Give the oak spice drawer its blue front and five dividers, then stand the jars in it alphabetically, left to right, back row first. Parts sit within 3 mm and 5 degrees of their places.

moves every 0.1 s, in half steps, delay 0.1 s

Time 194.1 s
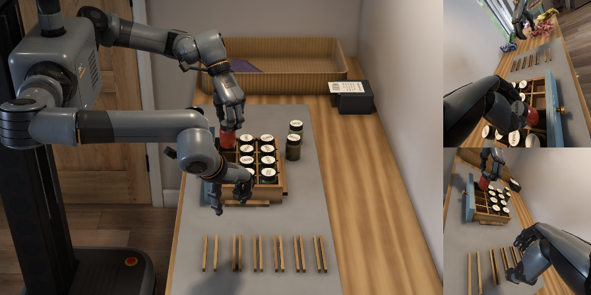C533 R498711515500600499574501568049t517514624i526579624m506579625r487540567e396651510 L499715609499600501447499585031t516477623i526429624m506429624r487458557e461697710

L498522500
Lt506462485r500499499
L500500500
hold
hold
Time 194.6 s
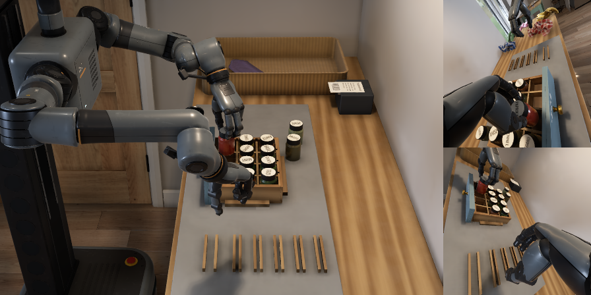C533 R498711515500600499573501568049t517514624i526579624m506579625r487540567e396651510 L499720608499600500447499585031t517477624i526429624m506429624r486457556e460700710

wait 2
L500508500
L500520500
L500532500
L500540502
L500546502
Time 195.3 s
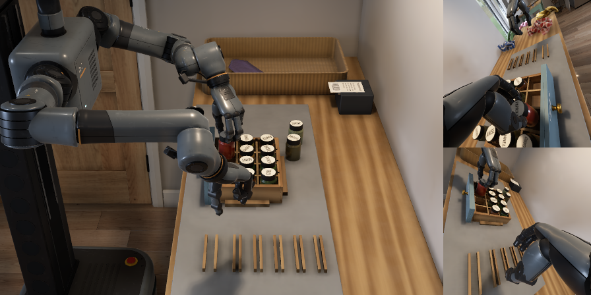C533 R498711515500600499573501568049t517514624i526579624m506579625r487540567e396651510 L499724608499600500447499585031t517477624i526429624m506429624r486457556e459701710

L500546500
L500534500
L498522500
L500512500
L500506500
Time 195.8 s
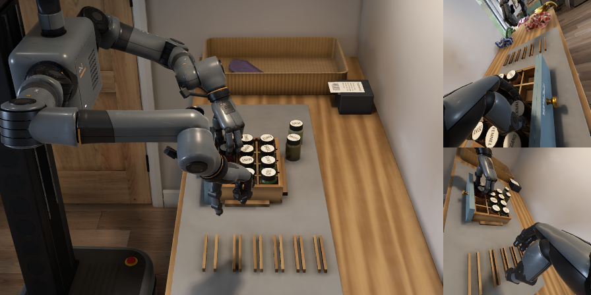C533 R498711515500600499573501568049t517514624i526579624m506579625r487540567e396651510 L499734608499600501447499585031t517477624i526429624m506429624r486457556e456706711

hold
hold
Lt503480495i499511498m500510497
Lt500501500i500501500m500501500
L500500500i500499500m500499500
L500498500t500501500i500498500m500498500
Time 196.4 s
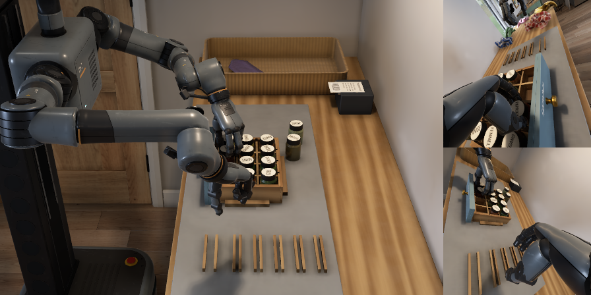C533 R498711515500600499573501568049t517514624i526579624m506579625r487540567e396651510 L499735608499600500447499585033t517478624i526428625m506428624r486457556e456706711

L500494502t500501500i500498500m500498500
L500488502t500502500i500498500m500498500e504490504
L500474500t500508500i501492500m500492500r500501504e508484503
L504464502t500506500i501493500m500493500r500503506
L521458514i500496500m500497500r500502507
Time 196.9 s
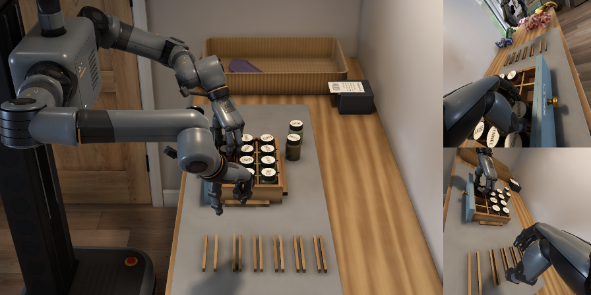C533 R498711515500600499574501568049t517514624i526579624m506579625r487540567e396651510 L499732608499600500447499585043t517483624i526424625m506423625r486457557e457704711

L544460528i500501500m500501500r500501505
L567478542r500500504
L580498551t500499500
L584506553
L586506556r500500501
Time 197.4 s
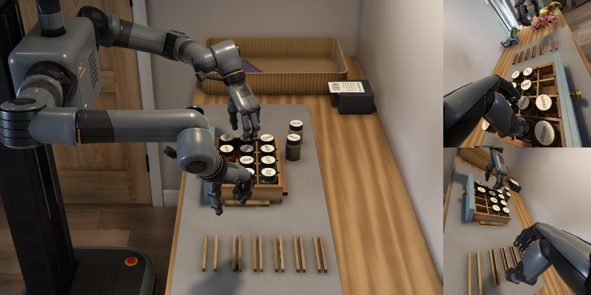C533 R498711515501600499574501568049t517514624i526579624m506579625r487540567e396651510 L513725617499600501447499585049t517486624i526421625m506421625r487460566e459699714

L584504553
L584504553
L584506553
L584506553
L582504551
